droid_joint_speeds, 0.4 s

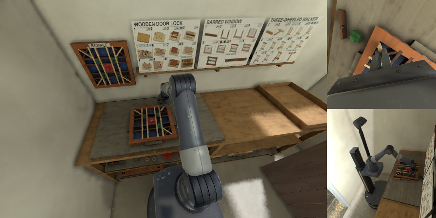R joints -3 61 61 0 48 46, 671 35 82, 17 1 -99, -67 -73 -13, 7. Torso joints 545. Base. Head -8 48. Camera 20 142 769, 66 -10 -74, -15 -99 0

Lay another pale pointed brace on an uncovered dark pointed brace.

[0.00, 0.03, 0.00, 0.00, -0.02, 0.00, 1.00, 0.000, 0.000, 0.000, 0.000, 0.00, 0.00]
